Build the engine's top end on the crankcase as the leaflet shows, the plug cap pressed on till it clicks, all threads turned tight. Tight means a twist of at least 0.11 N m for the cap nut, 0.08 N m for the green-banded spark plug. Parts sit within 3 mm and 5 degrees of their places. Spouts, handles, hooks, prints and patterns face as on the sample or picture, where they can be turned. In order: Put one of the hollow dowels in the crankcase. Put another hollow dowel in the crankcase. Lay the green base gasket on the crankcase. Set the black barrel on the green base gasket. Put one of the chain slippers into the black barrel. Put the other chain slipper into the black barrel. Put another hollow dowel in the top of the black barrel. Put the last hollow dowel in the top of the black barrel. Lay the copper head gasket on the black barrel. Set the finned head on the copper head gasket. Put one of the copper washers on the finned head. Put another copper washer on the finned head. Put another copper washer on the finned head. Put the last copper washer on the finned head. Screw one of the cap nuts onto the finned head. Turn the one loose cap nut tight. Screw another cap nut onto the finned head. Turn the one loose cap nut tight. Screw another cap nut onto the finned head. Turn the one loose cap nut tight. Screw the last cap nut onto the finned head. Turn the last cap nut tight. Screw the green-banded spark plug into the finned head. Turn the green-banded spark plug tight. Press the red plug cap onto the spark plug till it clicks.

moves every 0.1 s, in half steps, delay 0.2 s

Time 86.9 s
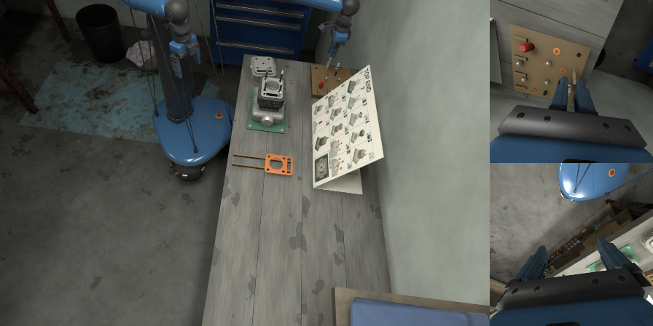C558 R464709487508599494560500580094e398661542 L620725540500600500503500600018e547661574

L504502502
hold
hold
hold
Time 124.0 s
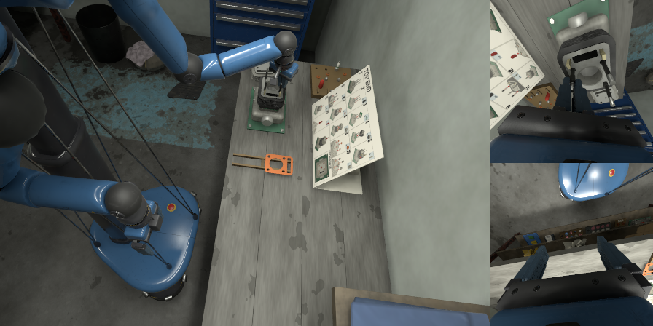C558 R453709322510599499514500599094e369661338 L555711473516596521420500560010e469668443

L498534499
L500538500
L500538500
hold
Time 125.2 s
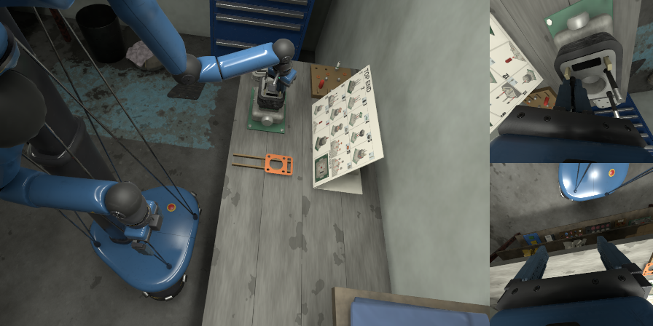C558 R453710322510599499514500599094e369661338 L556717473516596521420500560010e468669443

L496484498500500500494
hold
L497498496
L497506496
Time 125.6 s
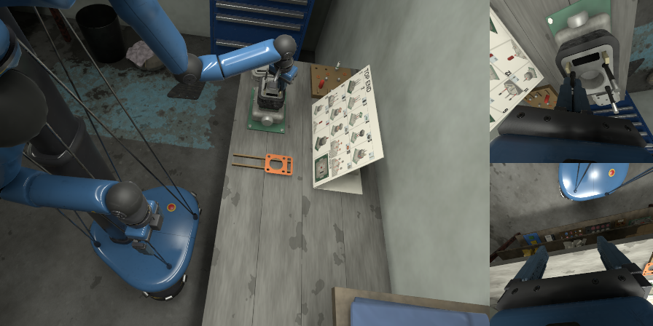C558 R453709322510599498514500599094e369661338 L556713474516596521420500560008e469669443

L497512496
L497520496
L497526496
L496532498
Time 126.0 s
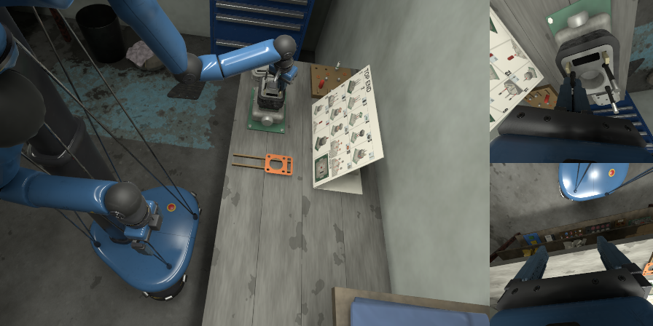C558 R453709322510599499514500599094e369660338 L556713474516596522420500560008e469668443

L496530498
hold
hold
L498528499
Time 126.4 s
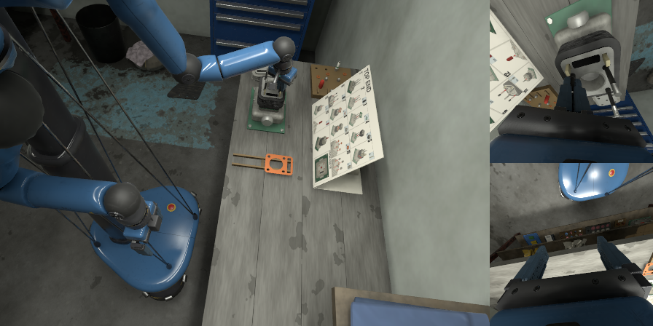C558 R452710322510599499514500599094e369660338 L556715473516596522420500560008e469668443

L498532499
L498534499
hold
hold
L498518499496500503508
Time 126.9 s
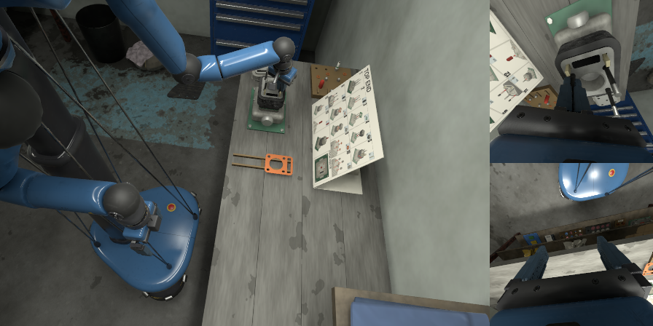C558 R452709321510599499514500599094e369660338 L556715473517596522420500560008e469668443

L498506499
L498504499
L498502499
hold
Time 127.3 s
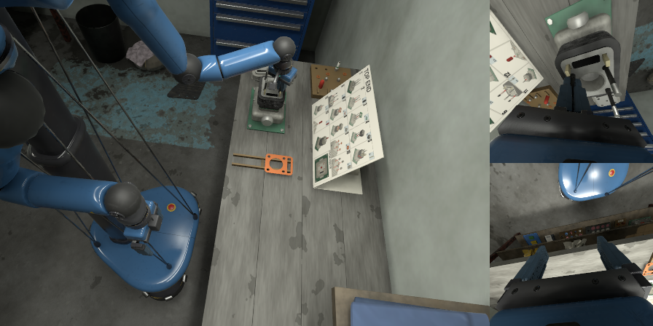C558 R453710322510599499514500599094e369661338 L556715473516596521420500560008e469669443

hold
hold
hold
hold
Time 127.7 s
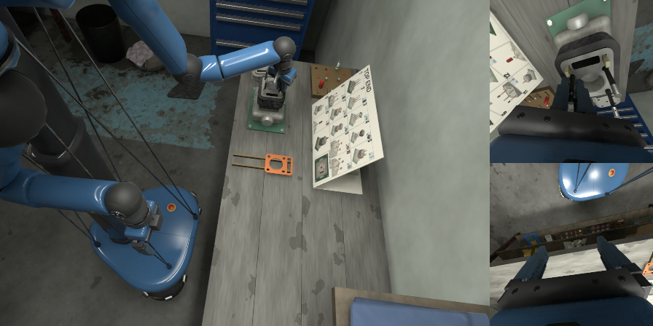C558 R453709322510599499514500599094e369661338 L555715473516597521420500560016e469669443

hold
hold
L490482488
L483462477
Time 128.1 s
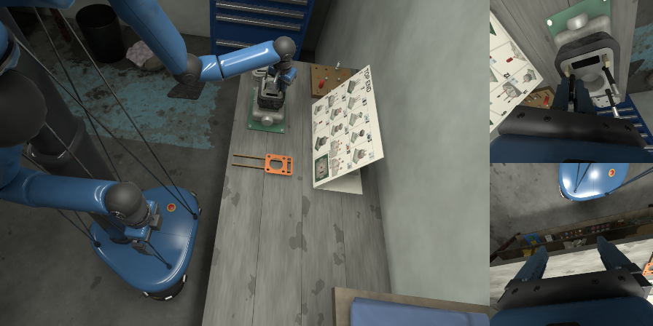C558 R453709322510599499514500599094e369661338 L555715473515597521420500560016e469669443

L479454471
L479458466500502500540
L485484447495518502540
L494516426489532503540
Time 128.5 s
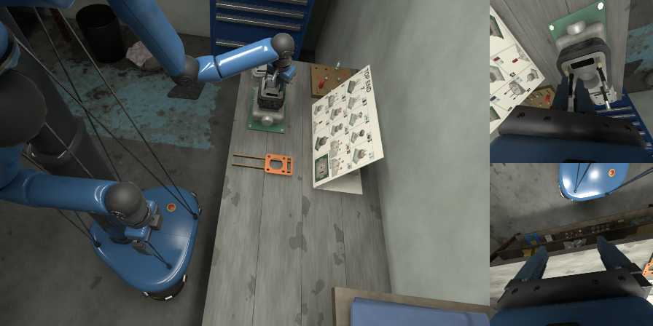C558 R453709322510599499514500599094e369661338 L552708469516597521420500560016e467670442

L501542417488538505540
L507554415488540505540
L508562418490538506540
L508564418494538508536
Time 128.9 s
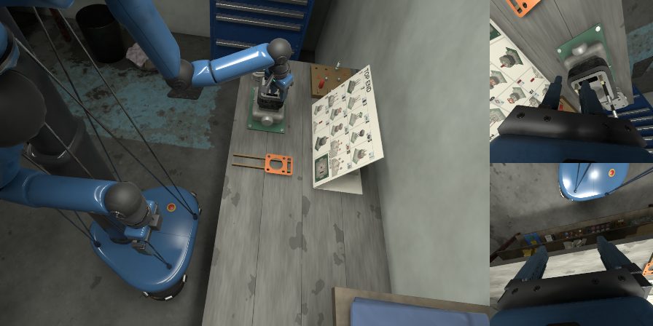C558 R453709322510599499514500599094e369661338 L550710455517598512433503575044e463671438

L508562418495538509500
L509560419496538507500
L509558419498538508500
L508556418500538509500
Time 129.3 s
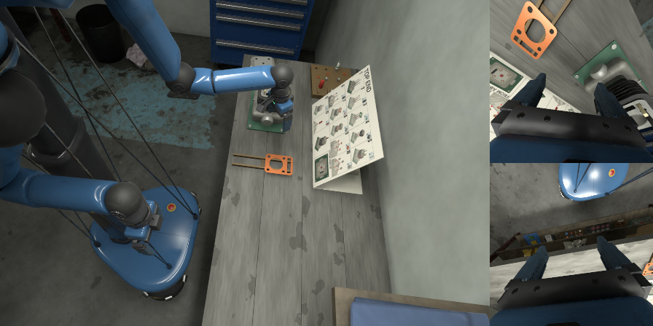C558 R453709322510599499514500599094e369661338 L552724436513599502458503591094e465671435

L507554420502540510500
L507550424502542510500
L506540442501534507500
L503532461502526505500
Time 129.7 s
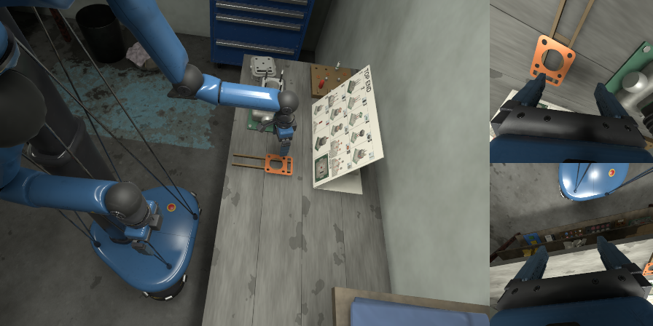C558 R453709322510599499514500599094e369661338 L554737418506600500486501599094e472668430

L500524475501518503500
L501514485499512502500
L500508491499508502500
L501506494
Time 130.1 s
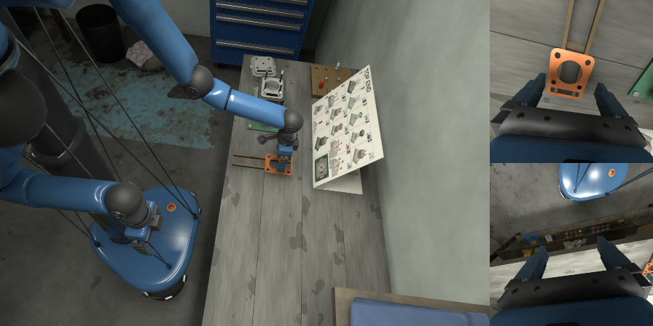C558 R453709322510599499514500599094e369661338 L554745408501600500508500600094e479664425

L499504497500502500500
L501500498
hold
hold
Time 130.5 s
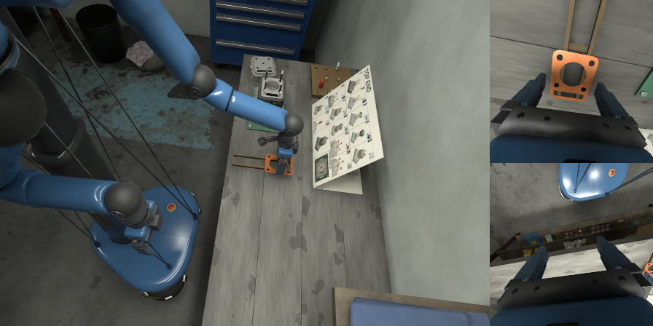C558 R453709322510599499514500599094e369661338 L555746407500600500512500599094e480662424

L499514502
L501528503
L501528503
L500518500
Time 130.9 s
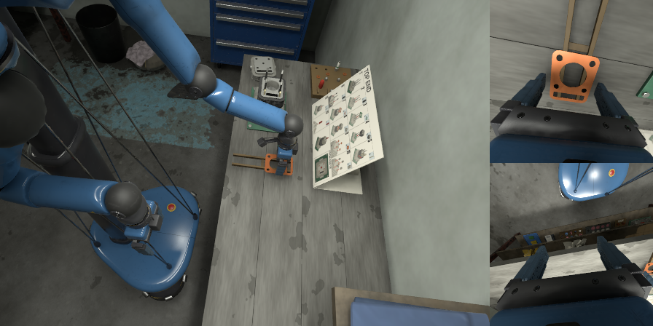C558 R453709322510599499514500599094e369661338 L554749407500600500512500599094e481662424

L500508500
hold
L500500500
L498500499500500500489
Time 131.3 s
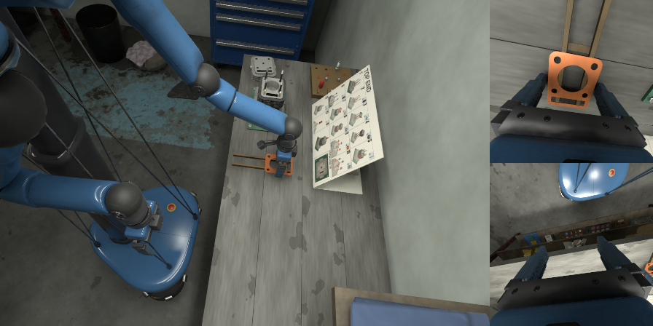C558 R453709322510599499514500599094e369661338 L555752407500600500512500599094e483661424

hold
hold
hold
hold
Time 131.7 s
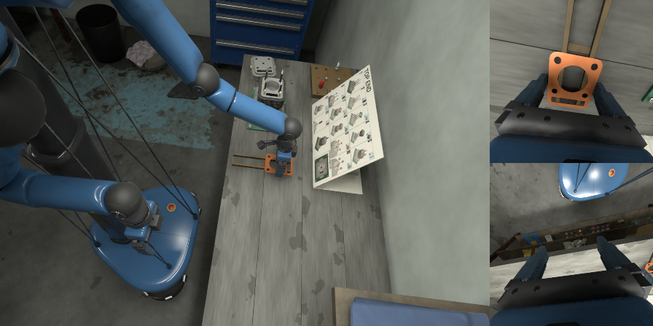C558 R453709322510599499514500599094e369661338 L555752407500600500512500599086e483661423

hold
L504476500502506501500
L513450498502516501500
L528432495500530500500
L538422493500542500500
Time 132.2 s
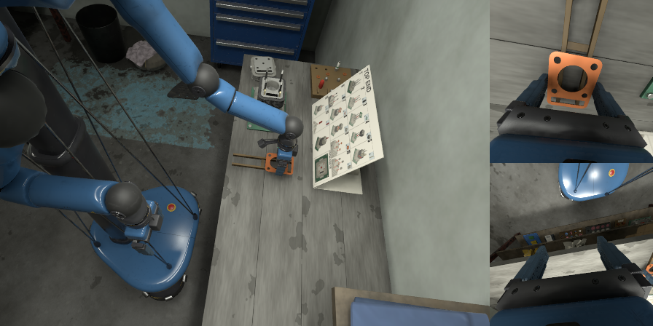C558 R453709322510599499514500599094e369661338 L556748407500600500516500599086e483661424

L549416490500546500500
L553418490500546500500
L553420490500548500500
L553420490500548500500
